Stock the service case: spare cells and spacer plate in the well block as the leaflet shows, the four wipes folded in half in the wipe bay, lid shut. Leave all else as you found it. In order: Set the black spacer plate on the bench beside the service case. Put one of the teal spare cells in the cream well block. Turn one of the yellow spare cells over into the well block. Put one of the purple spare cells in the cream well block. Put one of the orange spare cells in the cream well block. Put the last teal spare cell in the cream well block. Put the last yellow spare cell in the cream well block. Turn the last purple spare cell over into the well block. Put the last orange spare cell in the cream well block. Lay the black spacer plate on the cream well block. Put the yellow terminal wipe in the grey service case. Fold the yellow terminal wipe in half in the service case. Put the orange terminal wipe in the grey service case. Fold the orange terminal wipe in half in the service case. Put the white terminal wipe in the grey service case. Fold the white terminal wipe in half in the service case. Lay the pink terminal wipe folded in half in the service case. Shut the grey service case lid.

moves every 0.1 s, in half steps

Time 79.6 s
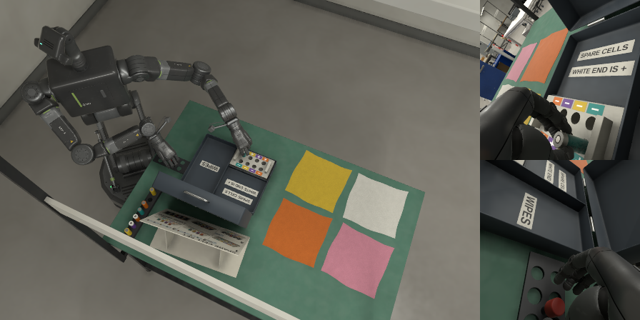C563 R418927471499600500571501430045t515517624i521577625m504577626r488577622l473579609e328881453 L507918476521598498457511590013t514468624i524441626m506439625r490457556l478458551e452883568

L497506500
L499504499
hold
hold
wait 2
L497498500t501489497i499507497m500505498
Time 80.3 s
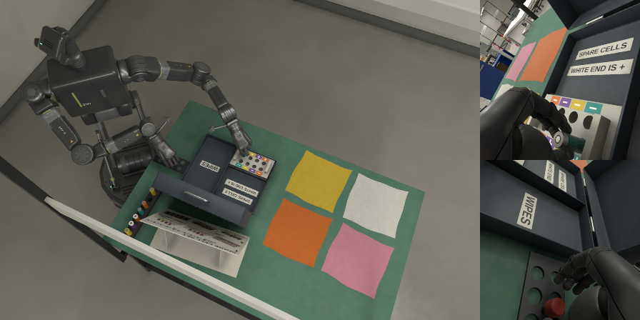C563 R418927471499600500571501430045t515517624i521577625m504577626r488577622l473579609e328881453 L507919476521598498457511590013t514468624i524441626m506439625r490457556l478458551e451884568

Lt500496499i500503499m500502499
Lt500501500i500499500m500499500
Lt500501500i499498500m500498500
Lt500502500i499498500m500498500
Lt500502500i500498500m500498500
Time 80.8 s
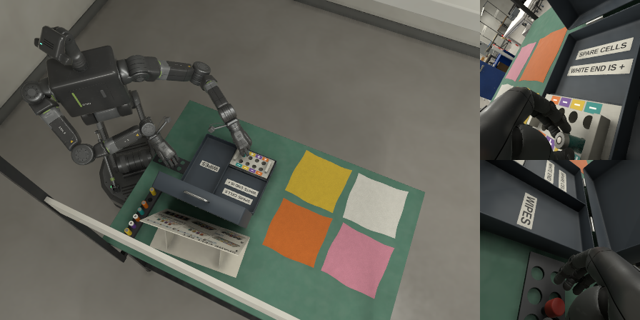C563 R418927471499600500571501430045t515517624i521577625m504577626r488577622l473579609e328881453 L507919476522598498457512590018t514471625i523439626m506437625r490457556l478458551e451884568

Lt500505500i500493500m500495500r500501501l500501501
Lt501505500i500491500m500494500r500502504l500500503
Li500493500r500501504l500501504
Lr500501507
Ll501502504
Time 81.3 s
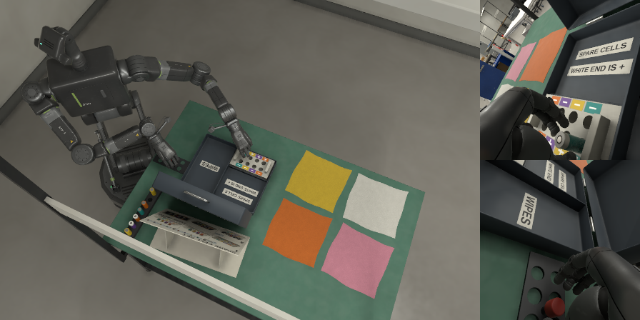C563 R418927471499600500571501430045t515517624i521577625m504577626r488577622l473579609e328881453 L507919476522598498457512590030t515476625i524430626m506431625r490459562l478459555e451884568

Lr500501505
Lr500500502l501501503
Lr500500502
Lr500500501l500500502
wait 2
Rt500499500i500502500
Rt500493501i500509501m501505500r500494498l500499500
Rt500483501i501517501m501514501r501477487l502484497
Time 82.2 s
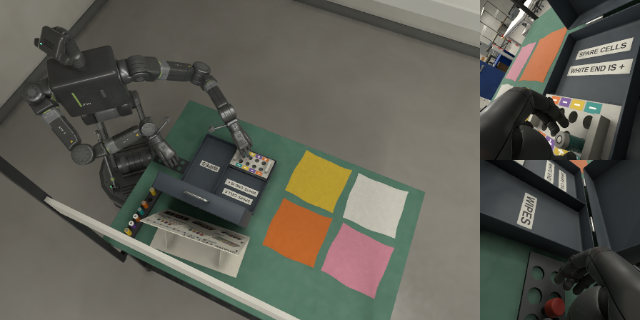C563 R418927471499600500571501430048t515515624i521579626m504578626r488576621l473579609e328881453 L507919476522598498457511590030t515476625i524430626m506431625r490460566l479461560e451884568

Rt500478500i502524499m502523500r502466467l506465482
Rt500478498m502524499r502471452l507462460
Rr502485462l503477456
Ri501505499l501494472
Rr500500496l500501488
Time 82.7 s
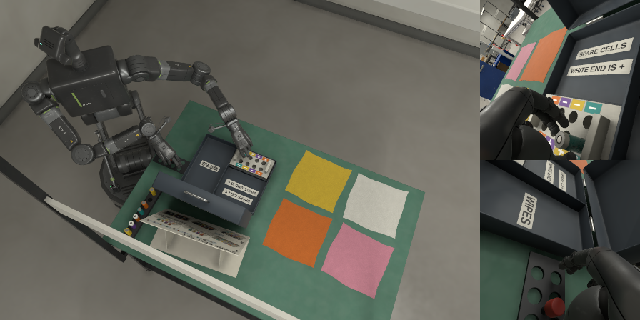C563 R418927471499600500571501430096t515489623i523604625m506606625r490540571l479538564e328881453 L507919476522598498457511590030t515476625i524430626m506431625r490460566l479461560e451884568

Rr500501495l500501495
R497494500t500505501i500491501m500494500
R497484500t500510501i500488501m500488500
R496468499t500512501i500489500m500488500
R493452499t500513500i500489500m500488500
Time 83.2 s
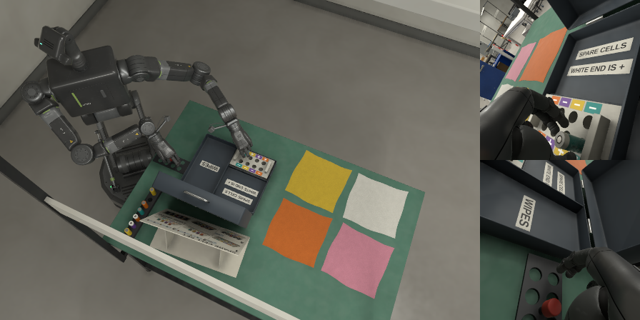C563 R418924471500600500571501430082t515497624i524594625m506596625r490541566l478539560e328880452 L507919476522598498457511590030t515476625i524430626m506431625r490460566l479461560e451884568

R487442493t500512500i500488500m500488500
R479442481t500512500i500488500m500488500
R468448464500502500500t500513500i500489500m500488500e481464463 L499498499
R457460450500504500500t500511500i500494500m500488500e468454450
R451470442500504500500t500508500i500495500m500495500e457464453
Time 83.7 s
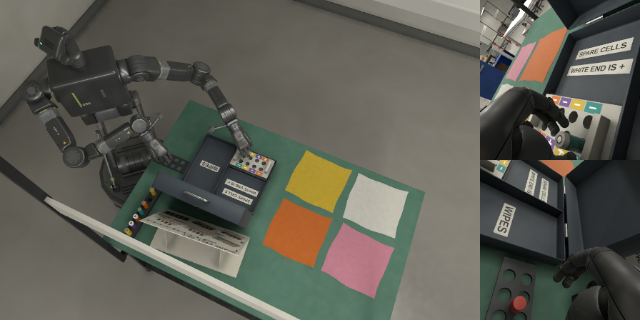C563 R411910464500600500570500429047t515516624i524578625m506578625r490541566l478539559e323872443 L507919476521598498457511590030t515476625i524430626m506431625r490460566l479461560e451884568

R450478434t500502500i500496500m500496500e450466454
R451482430500502500500t500502500e445460456
R454488427t500503500m500497500e444470463
R457492425t500501500i500499500m500499500
R460496422t500504499i500497499m500498499
